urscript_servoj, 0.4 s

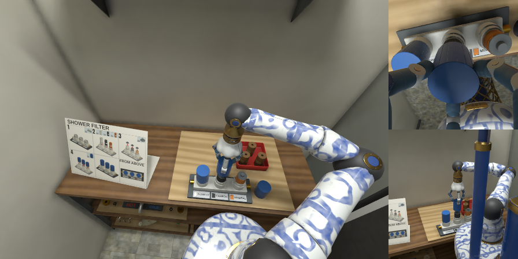R joints 53 78 107 126 -70 96 -152, 396 62 233, 0 1 -100, -68 -74 0, 50, tips 0 -33 146, 29 17 146, -28 16 146. Torso joints 556. Base. Head 5 47. Camera 20 157 820, 68 5 -73, 8 -100 0
servoj([0.9295, 1.3597, 1.8671, 2.1972, -1.2189, 1.6734, -2.6499])
rq_move(165)
set_thumb([0.000, -0.033, 0.146])
set_index([0.029, 0.017, 0.146])
set_middle([-0.028, 0.016, 0.146])
set_torso([0.556])
set_base([0.000, 0.000, 0.0000])
set_head([0.0786, 0.8217])

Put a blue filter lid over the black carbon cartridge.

servoj([0.9315, 1.3913, 1.8282, 2.2243, -1.2652, 1.6547, -2.6364])
rq_move(191)
set_thumb([0.000, -0.019, 0.142])
set_index([0.013, 0.007, 0.140])
set_middle([-0.011, 0.006, 0.139])
